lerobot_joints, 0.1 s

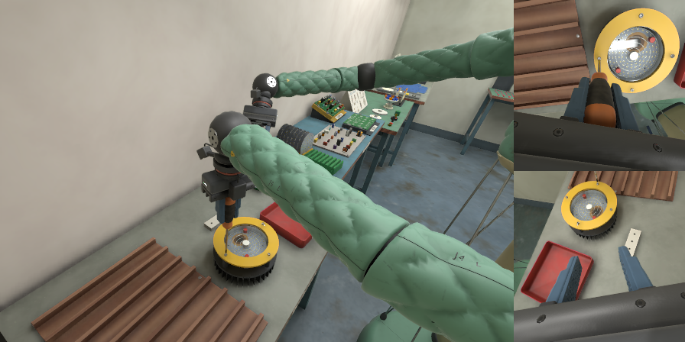R joints 54 51 -61 92 -75 62 121, 833 -241 266, 8 70 -71, 99 -10 0, 50. L joints 66 26 -73 81 68 -92 -1, 884 73 228, 0 0 -100, -80 -60 0, 27. Torso joints 886. Base. Camera 841 551 658, -2 -85 -53, -100 -3 9
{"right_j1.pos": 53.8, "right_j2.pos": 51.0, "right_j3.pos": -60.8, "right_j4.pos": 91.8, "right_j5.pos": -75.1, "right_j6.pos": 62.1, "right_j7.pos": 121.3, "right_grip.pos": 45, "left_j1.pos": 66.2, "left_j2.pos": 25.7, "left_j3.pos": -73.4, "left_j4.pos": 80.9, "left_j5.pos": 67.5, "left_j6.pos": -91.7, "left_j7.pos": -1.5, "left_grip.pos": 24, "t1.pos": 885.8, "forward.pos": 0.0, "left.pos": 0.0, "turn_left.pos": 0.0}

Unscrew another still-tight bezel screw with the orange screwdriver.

{"right_j1.pos": 53.8, "right_j2.pos": 51.0, "right_j3.pos": -60.8, "right_j4.pos": 91.8, "right_j5.pos": -75.1, "right_j6.pos": 62.1, "right_j7.pos": 121.3, "right_grip.pos": 45, "left_j1.pos": 65.7, "left_j2.pos": 25.6, "left_j3.pos": -73.3, "left_j4.pos": 80.5, "left_j5.pos": 67.1, "left_j6.pos": -91.5, "left_j7.pos": -0.2, "left_grip.pos": 0, "t1.pos": 885.8, "forward.pos": 0.0, "left.pos": -0.1, "turn_left.pos": 0.0}
